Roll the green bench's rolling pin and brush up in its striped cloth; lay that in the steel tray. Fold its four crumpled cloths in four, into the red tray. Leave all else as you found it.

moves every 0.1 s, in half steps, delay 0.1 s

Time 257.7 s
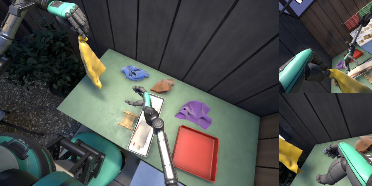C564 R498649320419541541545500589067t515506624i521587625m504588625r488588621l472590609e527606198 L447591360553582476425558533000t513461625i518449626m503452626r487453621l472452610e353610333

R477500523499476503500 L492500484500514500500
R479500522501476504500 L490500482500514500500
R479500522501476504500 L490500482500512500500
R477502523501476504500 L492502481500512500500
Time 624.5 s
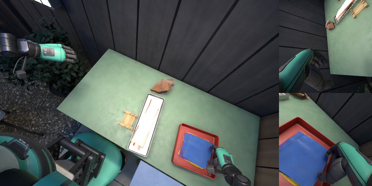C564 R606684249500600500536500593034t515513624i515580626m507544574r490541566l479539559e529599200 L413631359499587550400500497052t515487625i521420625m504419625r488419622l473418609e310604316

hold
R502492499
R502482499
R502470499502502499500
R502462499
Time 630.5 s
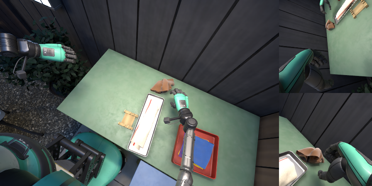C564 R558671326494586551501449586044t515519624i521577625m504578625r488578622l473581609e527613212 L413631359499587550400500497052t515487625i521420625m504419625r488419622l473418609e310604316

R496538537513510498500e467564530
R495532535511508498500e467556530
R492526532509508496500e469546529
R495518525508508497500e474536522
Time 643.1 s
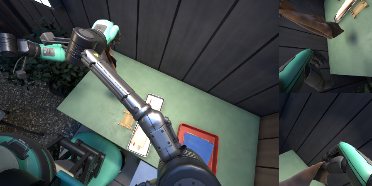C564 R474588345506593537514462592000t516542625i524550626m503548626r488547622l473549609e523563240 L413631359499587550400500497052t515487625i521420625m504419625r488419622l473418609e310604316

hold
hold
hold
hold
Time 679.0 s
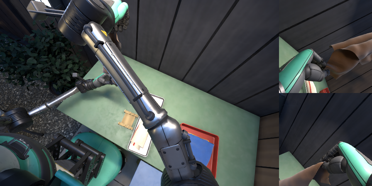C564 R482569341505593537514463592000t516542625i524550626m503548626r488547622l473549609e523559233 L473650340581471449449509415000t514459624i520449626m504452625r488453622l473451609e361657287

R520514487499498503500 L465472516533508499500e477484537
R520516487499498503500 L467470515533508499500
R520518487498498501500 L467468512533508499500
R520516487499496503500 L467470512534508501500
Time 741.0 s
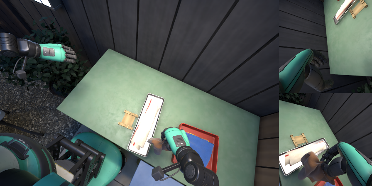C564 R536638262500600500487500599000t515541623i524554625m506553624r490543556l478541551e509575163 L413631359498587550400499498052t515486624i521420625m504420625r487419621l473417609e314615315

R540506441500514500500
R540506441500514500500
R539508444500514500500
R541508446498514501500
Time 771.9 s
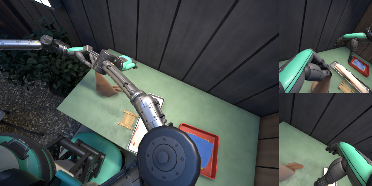C564 R486630342496600503556500583095t515493624i521602625m504603625r488603622l472601604e516560249 L449631351560553440425511435000t513459625i523453625m504451626r487453622l472452609e329589331

R512500489502482506500t500511500i500489500m500488500r500488500l500495502 L497484499512508497500
R514502488502478506500t500509499i500490499m500488500r500488500l501493503 L497482499517510496500
R516504484501474509500t500512500i500490500m500488500r500488500l501489502 L496476498520512494500
R516504484501470509500t500513500i500489500m500488500r500488500l500485502 L493474497522514493500
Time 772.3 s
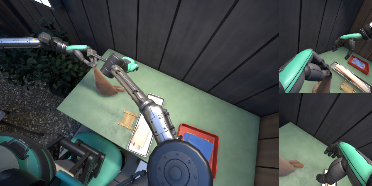C564 R488630340492600503545501589063t515509624i521586625m504587625r488587622l472591608e520562244 L449628351558557442421519441000t513459625i523453625m504451626r487453622l472452609e328589330

R516504484502468511500i500488500m500488500r500489500l500488500 L493474497522516493500
R512506485502468511500t500502500i500498500m500499500r500495500l500496500 L494474499523516494500
R512508485502470511500t500498500i500499500m500499500r500499500 L494474499521514495500
R510508486501470509500t500499500i500499500m500499500r500498500l500498500e512516475 L494472499522514493500
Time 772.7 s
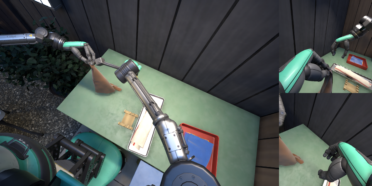C564 R490631337484599502523502597043t515519625i521577626m504577625r488576622l473578609e525567236 L447623351554564445417531454000t513459624i523453625m504451626r487453622l472452609e328589330

R508508487501470509500t500506499i500494499m500496499 L495474496522516493500
R505506489502470511500t500501500i500498500m500499500r500499500l500500499 L495474496522516493500
R503506491502470511500t500503500i500499500m500499500r500499500l500499500 L496472498521514495500
R499508491502474513500t500507499i500497500m500498500 L496472498523514494500
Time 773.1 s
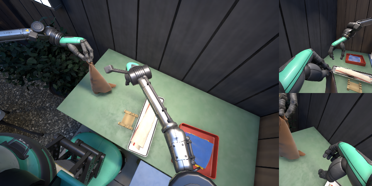C564 R492633335478597500502501600039t515520624i521573625m504575625r488574622l473577609e528571231 L446618351552569450415542469000t512459624i523453625m504450626r487453622l472452609e327588330

R499510491497482521500t500501500i500499500m500499500 L495472496524516493500
R499514491496486527500t500498500m500499500 L492474496524518493500
R499514491496488529500 L494472495524518493500
R496514491496490529500i500501500 L495472496526518492500
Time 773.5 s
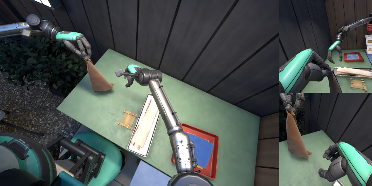C564 R491635333464593495489501599036t515522624i521572625m504573625r488573622l473575609e529578230 L445613350550575457414549487000t512458624i523453624m504450626r487453622l472452609e327587330

R496514491496490529500 L495470496526518492500e503486501
R496516491495488528500 L495472496524518493500
R494518492495488528500 L496472493524518493500
R494520492495490528500 L496474493526518492500
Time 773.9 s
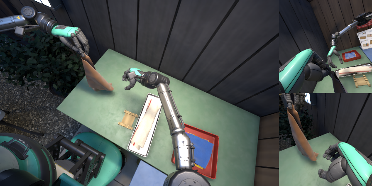C564 R490638331448585489482501598038t515521624i521573625m504573625r488573622l473575609e530585230 L444608350549579464416554504000t512458624i523453624m504450626r487453622l472452609e328585330

R494518492496490529500 L497472495526518492500
R493518493496492529500 L497474495524516493500
R493518493496500529500 L497476495524516493500
R491518494495508528500e499540491 L497476495526518492500
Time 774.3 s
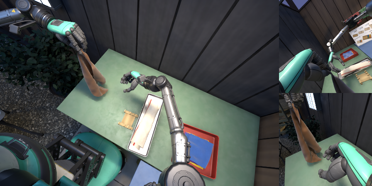C564 R488642329431570482474500597038t515521624i521573625m504573625r488573622l473575609e529592232 L443602349550583474422556527000t512458624i523453624m504450626r487453622l472452609e329584331

R488518493493512529500e498546487 L498476494526518492500
R485520496493512529500e495548486 L498476494526518492500
R482520498496512529500e494546487 L498476494524518493500
R480522499496512529500e492548488 L498478494524516493500
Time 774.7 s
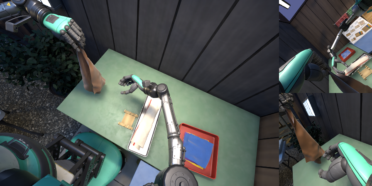C564 R485645328417554485482499598038t515521624i521573625m504573625r488573622l473575609e528601230 L442597348552584483430553547000t512458624i523454624m504450626r487453622l472452609e330582331

R478522500496512529500e489550488 L498480494526516492500
R477518501495512528500e488548489 L497480495524516493500
R477516501495510525500e486544490 L497482495523516494500
R480516499496508522500e487540492 L497486495518514495500
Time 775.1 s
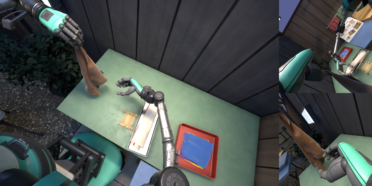C564 R480649329407536491490499600038t515521624i521573625m504573625r488573622l473575609e526611228 L442593348555583492438547564000t512458624i523454624m504450626r487453622l472452609e331581331

R486512500497506517500e488530493 L501488497514510495500
R491506501e492520496 L499492498508506497500
R496502501499502503500e496508498
hold
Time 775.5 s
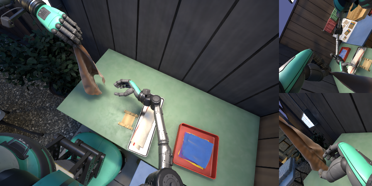C564 R477650329404527494494500600038t515521624i521573625m504573625r488573622l473575609e524617227 L442591347557582496444542571000t511458624i523454624m504449626r487453622l472452609e332580332

L500500500
hold
hold
R500498500
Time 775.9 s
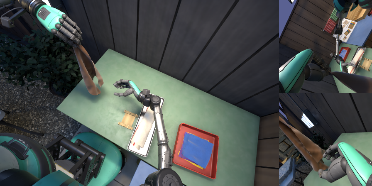C564 R477651329404526494494500600038t515521624i521573625m504573625r488573622l473575609e524617227 L442591347557582496444542571000t511458624i523454624m504449626r487453622l472452609e332580332

hold
hold
hold
hold
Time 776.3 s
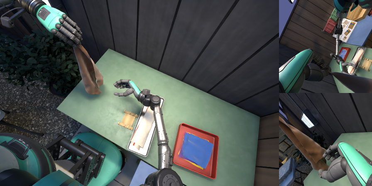C564 R477650329404526494494500600038t515521624i521573625m504573625r488573622l473575609e524617227 L442591347557582496444542571000t511458624i523454624m504449626r487453622l472452609e332580332

hold
hold
hold
hold
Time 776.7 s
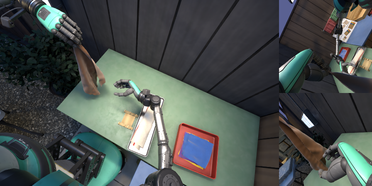C564 R477650329404526494494500600038t515521624i521573625m504573625r488573622l473575609e524617227 L442591347557582496444542571000t511458624i523454624m504449626r487453622l472452609e332580332

hold
hold
hold
hold
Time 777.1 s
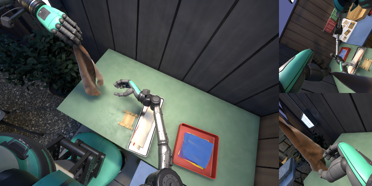C564 R477650329404526494494500600038t515521624i521573625m504573625r488573622l473575609e524617227 L442591347557582496444542571000t511458624i523454624m504449626r487453622l472452609e332580332

hold
hold
hold
hold
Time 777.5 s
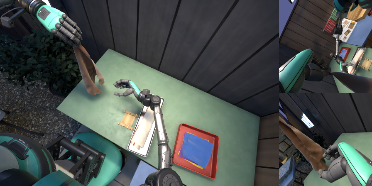C564 R477650329404526494494500600038t515521624i521573625m504573625r488573622l473575609e524617227 L442591347557582496444542571000t511458624i523454624m504449626r487453622l472452609e332580332

hold
hold
hold
hold
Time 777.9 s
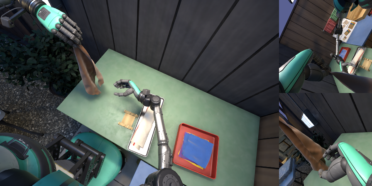C564 R477650329404526494494500600038t515521624i521573625m504573625r488573622l473575609e524617227 L442591347557582496444542571000t511458624i523454624m504449626r487453622l472452609e332580332

hold
hold
hold
hold
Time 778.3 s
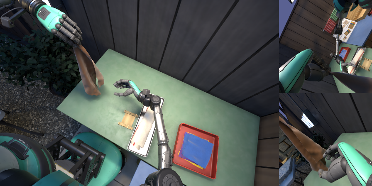C564 R477650329404526494494500600038t515521624i521573625m504573625r488573622l473575609e524617227 L442591347557582496444542571000t511458624i523454624m504449626r487453622l472452609e332580332

hold
hold
hold
hold
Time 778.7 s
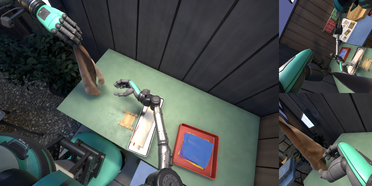C564 R477650329404526494494500600038t515521624i521573625m504573625r488573622l473575609e524617227 L442591347557582496444542571000t511458624i523454624m504449626r487453622l472452609e332580332

hold
hold
hold
hold
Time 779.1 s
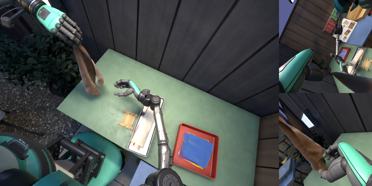C564 R477650329404526494494500600038t515521624i521573625m504573625r488573622l473575609e524617227 L442591347557582496444542571000t511458624i523454624m504449626r487453622l472452609e332580332

hold
hold
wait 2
Le501512502
L502498499e509530506
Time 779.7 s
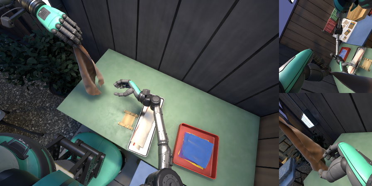C564 R477650329404526494494500600038t515521624i521573625m504573625r488573622l473575609e524617227 L442591347557582496444542571000t511458624i523454624m504449626r487453622l472452609e332580332

Le509542506
Le514546507
Le516550506
Le521548505
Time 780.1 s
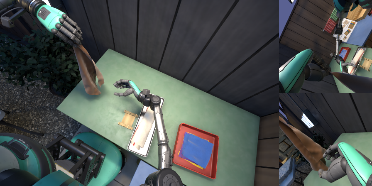C564 R477651329404526494494500600038t515521624i521573625m504573625r488573622l473575609e524617227 L442591347557582496444542571000t511458624i523454624m504449626r487453622l472452609e334587333

Le521550503
Le526550502
Le527552501
L500498500e533552499
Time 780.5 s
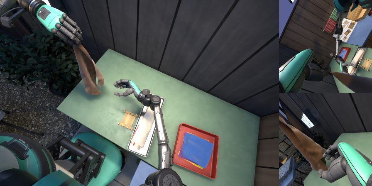C564 R477650329404526494494500600038t515521624i521573625m504573625r488573622l473575609e524617227 L442591347557582496444542571000t511458624i523454624m504449626r487453622l472452609e339598334

Le539552497
L502498499502500499500e543550495
L501500497502498499500e533542495
R499500503 L499498498500494500500e512522497
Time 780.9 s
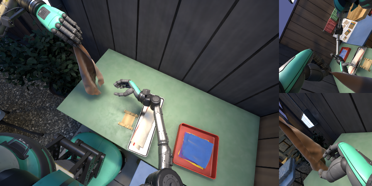C564 R477650329404526494494500600038t515521624i521573625m504573625r488573622l473575609e524617227 L442591347557582496444542571000t511458624i523454624m504449626r487453622l472452609e346608333

R501500504 L499498498501488502500e492506496
R500500507e492512503 L499498498500484500500
R501500509501502502500e492516503 L499498498500480500500
R501502509e492516503 L499498496500476500500
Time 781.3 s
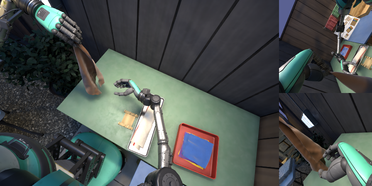C564 R477650330404526494494500600038t515521624i521573625m504573625r488573622l473575609e523618227 L442591347557582500439542567000t512458624i523454624m504449626r487453622l472452609e346612332

R501500512500502500500e492512506 L499496496502474499500
R499500513e493510507 L501496497502474499500
R500502514500502500500e493510507 L501498497500474500500
R502502513500504500500e493512507 L501498497500474500500
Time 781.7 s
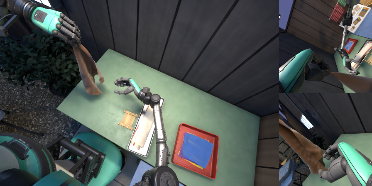C564 R477651332403526496495500600038t515521624i521573625m504573625r488573622l473575609e522621229 L442591347556582510429542557000t512458624i523454624m504450626r487453622l472452609e340612330

R500500514e492510506 L501496497500474500500
R499502513e490510507 L501498497500474500500
R499502513500502500500e491512508 L499498496502472499500
R499502513e492512506 L501498497502472499500
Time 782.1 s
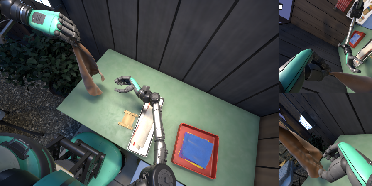C564 R478651335403525497497500600038t515521624i521573625m504573625r488573622l473575609e520623230 L442590347553583520420542542000t512457624i523454624m504450626r487453622l472452609e335611329

R499502513500504500500e491512508 L501498497500474500500e491502497
R498500516e491510508 L502496496499474498500t505478491
R500500514e491508511 L502496496500474500500
R497502514502502499500e492506510 L501498497500474500500
